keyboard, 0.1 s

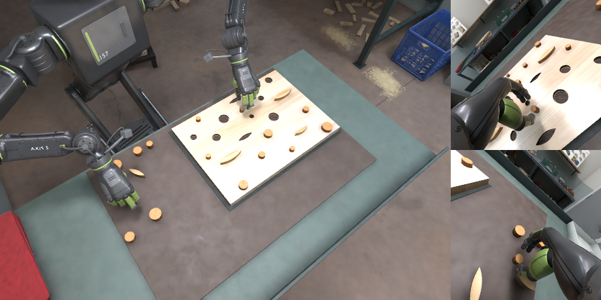R -290 879 355, 3 100 -3, 61 -4 -79, 33, tips 15 23 124, 24 70 125, 6 71 126, -10 40 66, -21 39 60. L 63 844 705, 1 100 -3, -44 3 90, 32, tips 15 -23 124, 23 -70 125, 6 -70 125, -10 -40 66, -21 -39 59. Base. Camera 937, 0 86 51, 100 0 0

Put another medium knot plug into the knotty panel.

R> x1 L> d1 f1 s1 q3 x8 thumb -1 14 4 index 0 -5 2 middle 0 -5 2 ring 0 0 1 little 0 0 2
